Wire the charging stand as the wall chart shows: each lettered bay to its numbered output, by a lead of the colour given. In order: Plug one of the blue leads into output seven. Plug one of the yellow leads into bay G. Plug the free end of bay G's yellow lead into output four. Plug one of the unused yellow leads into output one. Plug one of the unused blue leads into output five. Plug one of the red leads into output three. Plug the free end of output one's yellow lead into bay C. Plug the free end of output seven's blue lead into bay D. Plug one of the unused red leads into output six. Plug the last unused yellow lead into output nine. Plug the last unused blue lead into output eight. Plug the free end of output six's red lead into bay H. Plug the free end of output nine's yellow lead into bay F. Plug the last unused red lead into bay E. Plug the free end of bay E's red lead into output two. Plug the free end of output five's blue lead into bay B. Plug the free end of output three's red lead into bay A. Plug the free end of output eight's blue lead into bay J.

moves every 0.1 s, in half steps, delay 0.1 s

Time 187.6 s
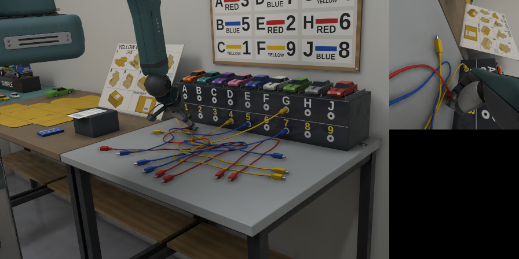C516 R492595591560579511481500598000t516538623i516559625m507544568e460466540

R524450500500504500500t500508497i502489496m500500497
R517474500m500500497
R506494499m500500497
Rm500501498
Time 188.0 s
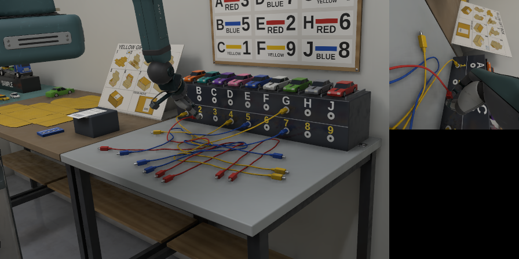C516 R496587591561579510483500599000t516537623i516559625m507544565e461458538

hold
R501502498495494494500
R505504496484482484500
R508508496477474477500
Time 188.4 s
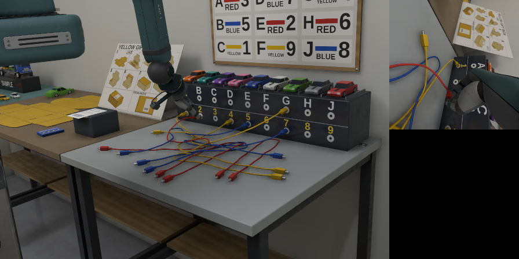C516 R496588591563577510480503598000t516537623i516559625m507545563e461458538

R510508497476470476500
R508508499476470476500
R509506501476468476500
R510508502476468476500
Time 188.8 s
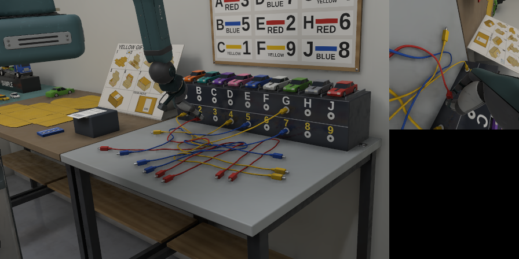C516 R498589590573567512463525589000t516537623i516559625m507545563e461459539

R510508502476468476500
R513508506479470478500
R516510511483476483500
R519512518488484489500
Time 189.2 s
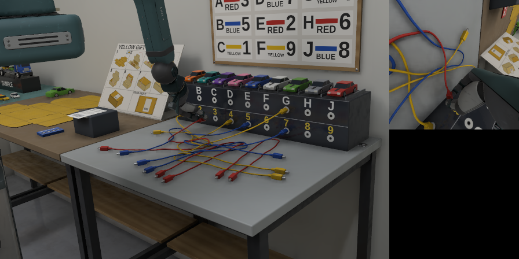C516 R501590592580557519450545574000t516537623i516559625m507545563e461460539

R523512523
R521508519498498499500
R510504510
hold
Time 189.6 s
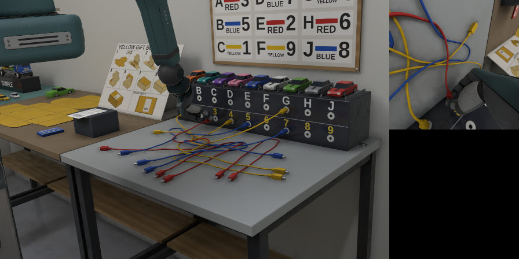C516 R505592596581555521448550569000t516537623i516559625m507545563e462464539

hold
hold
R507502507500498497500
R512504514499496494500
R512504514
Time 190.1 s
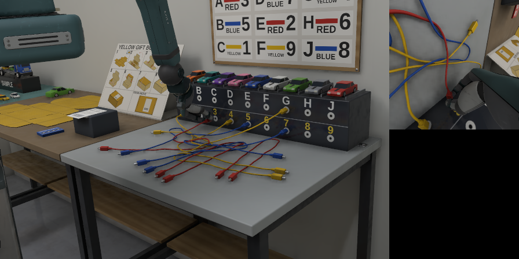C516 R505592596581554521448551569000t516537623i516559625m507545563e462465539

R509502509500498497500
R507498507498498499500
R508498506
R507498505498498499500
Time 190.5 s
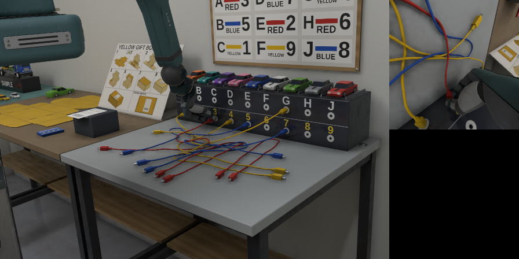C516 R507593599582553522448552568000t516537623i516559625m507545563e462467539

Rt501512496i502487495
R503498502500500500500t501515495i502484494
Rt501517494i503482493
Ri503481493
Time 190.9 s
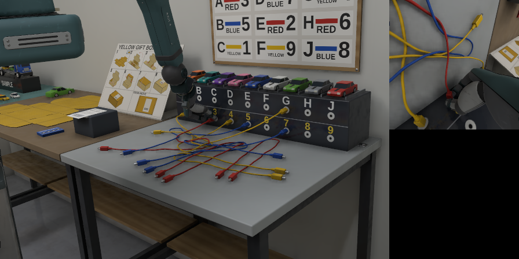C516 R508593599582552523448553567000t516537623i516559625m507545563e462467539

R502500501t501514495i503484494
R500502500500498497500t500510497i502487496
R500504500496488492500t500507498i502490497
R498506499492480484500t499506498i501492497
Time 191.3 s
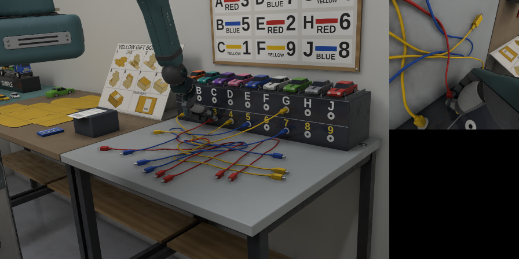C516 R508593599582552523448553566000t516537623i516559625m507545563e462467539

R498506499491474479500t500505499i501493498
R500506497491474479500t499504499i501495498
R500504500492484487500t499504499i501496499m500500501
R500502500496494495500t499504499m500500502
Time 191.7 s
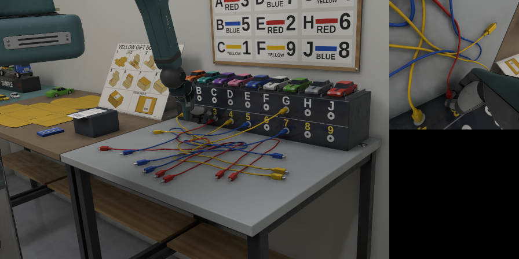C516 R507593599584543533446564554001t517536624i516558625m507545563e462469539

Ri500497499
Rt499502499i500497499m500499502
Rt499503499m500499502
R497500498500500500500t499505498i500496499
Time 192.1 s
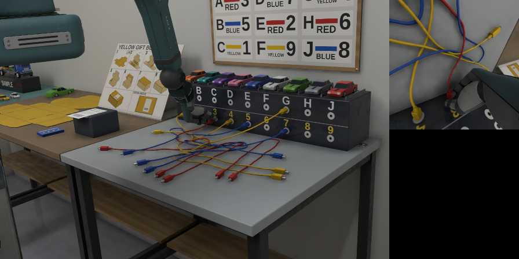C516 R507594599584542535446566552001t516535624i516559625m507544565e462469539

R495502494t500506498
R493502493
R493502493t500505499i501495499m500501499
R493500493500498500500
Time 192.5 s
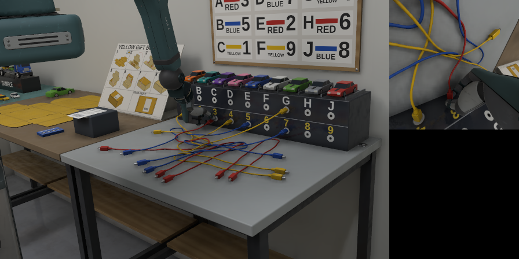C516 R506594598584542535445566551000t516536623i516559625m507544566e462468539

R493500493
hold
R500500497500500500500
hold
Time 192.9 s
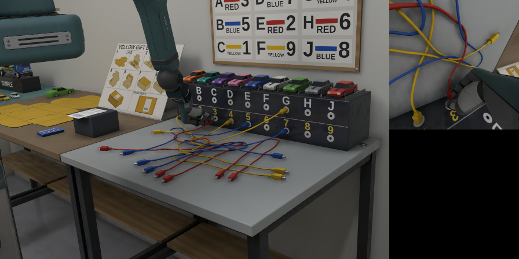C516 R505594597584542535445566551001t515536624i516559626m507545565e462468539

hold
R500498500
R495496497502506504500t501508498i501493498
R485492487510518514500t501511496i501490496m500500499
R476488478516528523500m500500498
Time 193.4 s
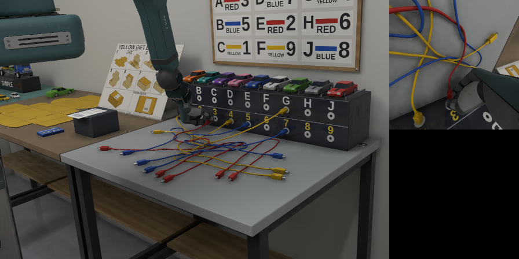C516 R505594596584543534445564553000t515536624i516559626m507545565e461467539

R474488474518534527500t501511496i502489496
R475490473518534527500
R475490473518534527500t501513496i502487496
R474490472518534527500m500501499
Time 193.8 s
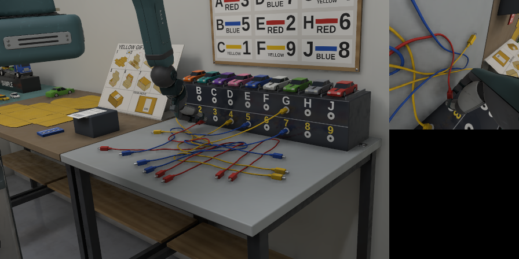C516 R499592590581556521450546573000t516537623i516559625m507545564e461462539

R475490473518534527500
R476494471518534527500
R476494471518534527500t501511496i502489496
R477492469518534527500
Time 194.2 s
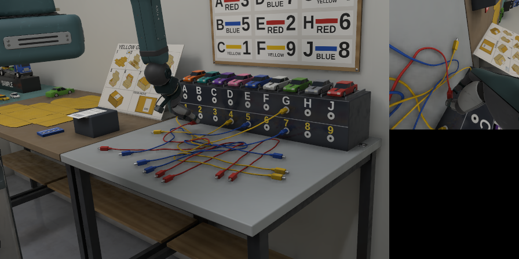C516 R494590584572569510462527589000t516537624i516559626m507546563e460458539

R477492469518534527500
R476494471519534528500
R478500472519534528500
R480510476516530523500t501512496i502488496
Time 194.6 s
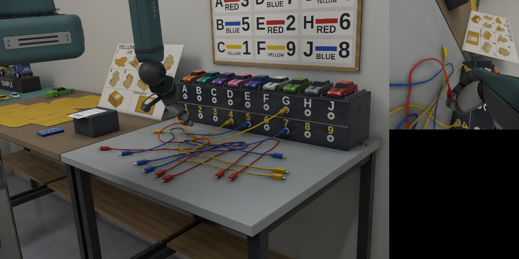C516 R488589578558581504481508598000t516537624i516559625m507546563e460455538

R487522484510518517500t501511497i501489497
R491526491504508508500
R498516499i502489496
hold
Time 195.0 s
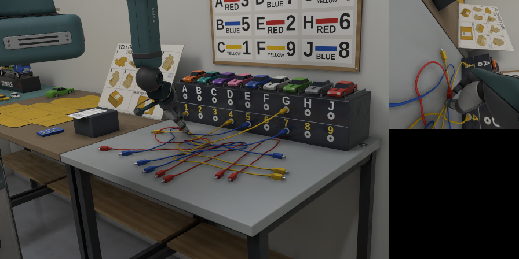C516 R485594575550586503493501600000t515537624i516559626m507546563e461458538

R500500500
R500500500500500500500
hold
R498502499t501508497i501492497
R496508499t501506498i501494498
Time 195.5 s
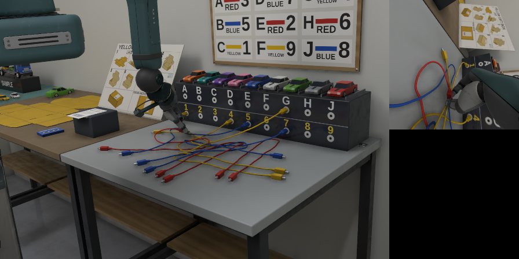C516 R485594575550586503493501600000t515537624i516559625m507546563e461459538

R496514499t501505499i500495499m499499501
R497516500t501504499i500496499m499499502
R496516499500498500500t500503499m500499503
R494514498m500499503
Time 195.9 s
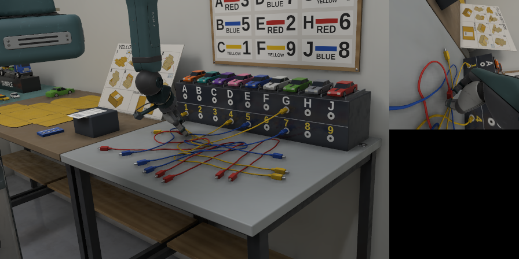C516 R485596575550586503492501600001t516536624i516560626m506545563e461461539

R496510499m500500503
Rt501504499m500500502
hold
hold
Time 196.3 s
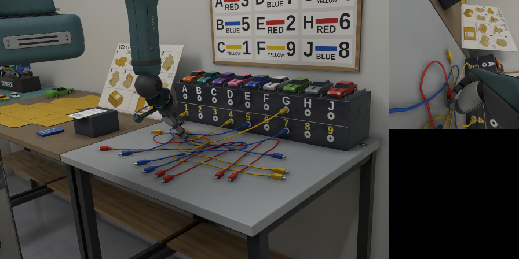C516 R484598575551586504492500600001t515536624i516559625m506544567e460463539

Rt501503499i501498499
R498502499t500501500i500499500
R498490499t500499500i500501500
R498476499t500496500i500503500
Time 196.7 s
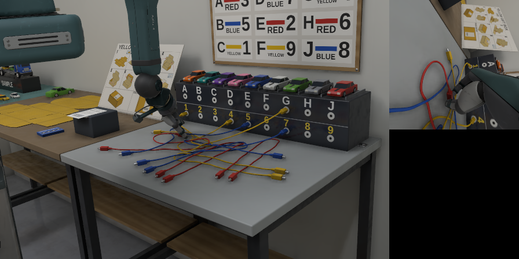C516 R484598575550586504492500600002t515535624i516560625m507544567e460462539

R500464500t500494500i499505500
R500462500t500494500i499506500m500500502
R500462500i499503500m500501503
R500466500i500501500m500501503
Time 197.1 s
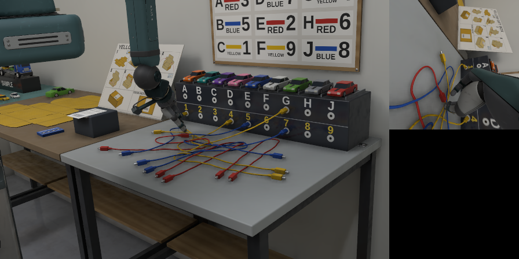C516 R484591575550586504492500600010t515529624i515565625m507544568e460456538

R501480498m500500502
R503492500m500500502
hold
R500500500m499500502
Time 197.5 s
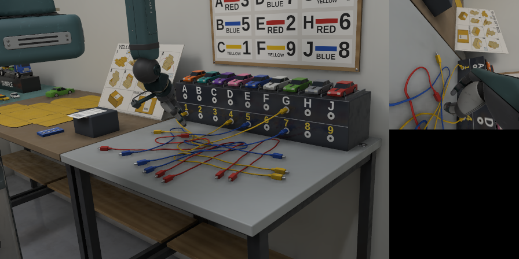C516 R484587575550586504492501600012t515528624i515565625m507544571e459452537

hold
hold
R498522503501492491500t500501500i500499500m500500501
R495544507503484482500
R495550507502486484500m500499501
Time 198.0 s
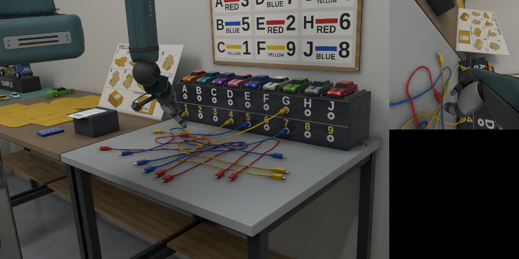C516 R484590575553584506488501599011t515529624i515565626m506544573e459454538

R498540503501492491500m500499501
R499528502
R500522500
R498514499
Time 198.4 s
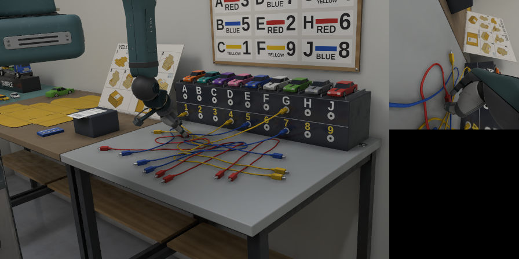C516 R484597576558581509483501599010t515529624i515565625m506543574e459464540

hold
hold
Rt501505500i501495500
hold
Ri501495500
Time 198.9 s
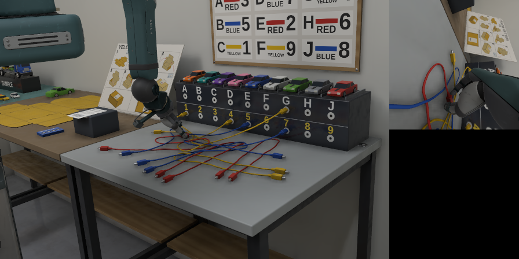C516 R484598576558581510483500599009t514530624i515564625m506543574e459465540

Rt500505500i501493500
Ri501493500
Rt500504500i501491499
Rt500505500i501490499
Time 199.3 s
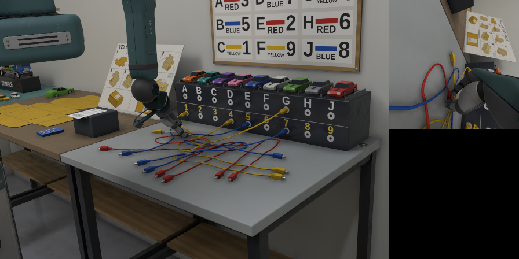C516 R483598577558581510483500599003t515535624i515562627m506543574e459465540

Rt501505498i502489496
Rt502515494i504480492m500500497
Rt503523490i506471487
R498506496t503525489i506471487m500500497
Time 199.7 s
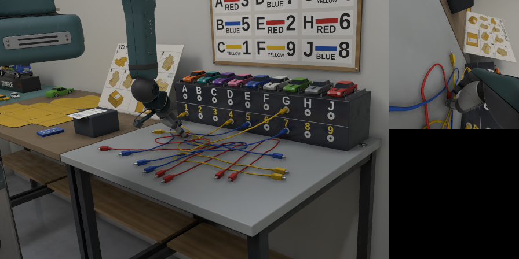C516 R483598577558581510483500599000t515537624i516559626m506543573e459465540

R492506494497498500500m500500497
R486506492m500500497
R483506493497498500500m500500497
R486502502499498502500m500500497
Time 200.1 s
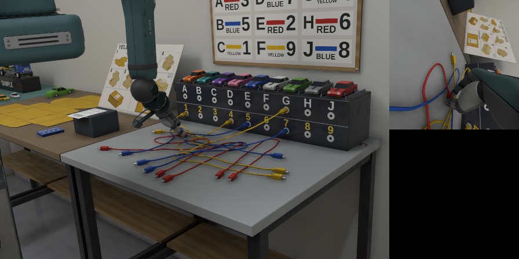C516 R483598577558581511482500598000t515538624i516558626m506544570e459465541

R490498518499496502500
R495484531m500500497
R499464533500496500500t503522491i505475489m500500497
R499444526t502514495i503483494
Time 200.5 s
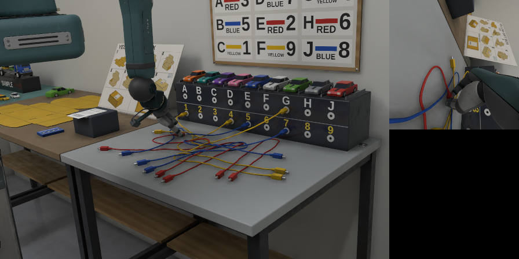C516 R480597579558581512480500598000t515537624i516558626m506544566e457464541

R499432512t501511496i502486495m500501498
R498442503m500501498
R500470500
hold
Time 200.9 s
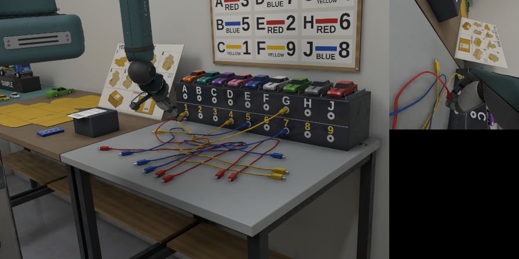C516 R480585583557581513479500598000t515536624i516558626m506545563e455452540

hold
R500500500t502513496
R500498500498498499500
R509496504489490492500
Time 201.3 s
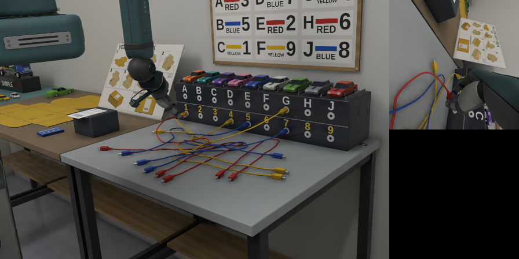C516 R480584583557581512479500598000t515536624i516557626m506545563e455451540

R523494509479482485500
R534494511472474480500
R535500513469472478500
R535508513469470481500t502514495
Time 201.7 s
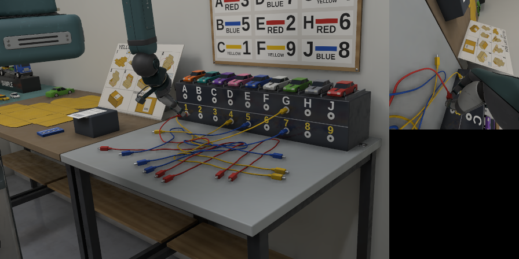C516 R484583584564577509468515594000t515536624i516557626m506545563e455449539

R534514511469470481500
R533518509471468482500t502517494i503483494
R530522509472468485500t502519493i503480492
R530522513472466485500t502516494i503483493
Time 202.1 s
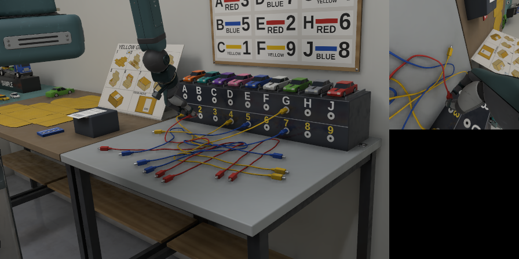C516 R492585587572569509453539579000t515536624i516558626m506545563e458451538

R528520515473466486500t503519493i504480492
R529518518476470488500t503522492i504478491
R531518522481476492500t503524490i504476489
R530516523489486495500t503526489i502473487
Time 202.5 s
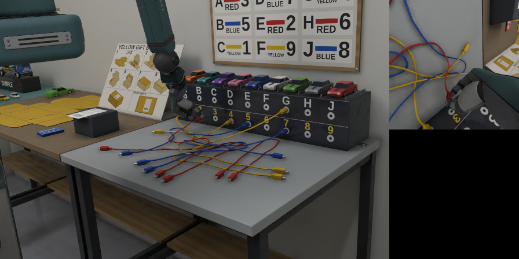C516 R498589590576564514441557557000t515537624i519557626m506545563e459456539

R527514524t504525489
R516508519t504524490i504474489
Rt504517494i503482493
Rt504512496i502487495
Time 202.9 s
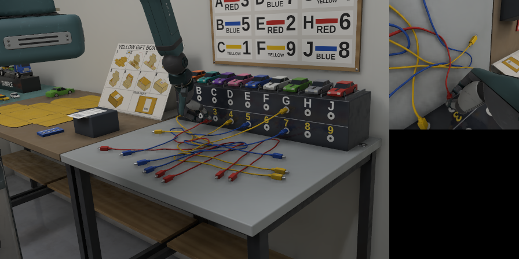C516 R503592594576563515439561551000t514537624i516557626m506545563e461462539

hold
hold
Rt502512496
hold
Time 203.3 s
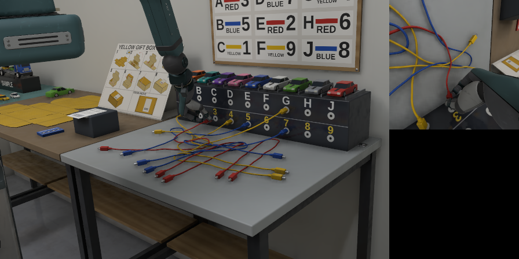C516 R503592595576563515439561551000t517536624i516558626m506545563e461462539

R503500502
R510502507497494498500
R514504512496490495500
R514502512
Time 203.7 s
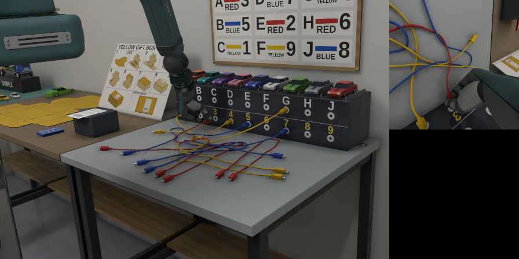C516 R504592595576563515439561551000t517536624i516558626m506545563e461463539

R510500510
R509498509498498499500
R507498507
Rt500515495i502484495
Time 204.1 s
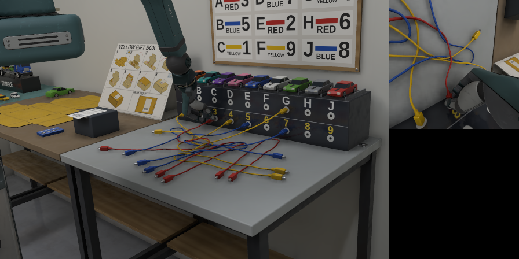C516 R506593598577562518438564546000t517536624i516558626m506545563e462465539

Rt500518493i503482493
R505498503500500500500t500520492i504479492
Rt500522491i504476490
Rt500524490i501474488
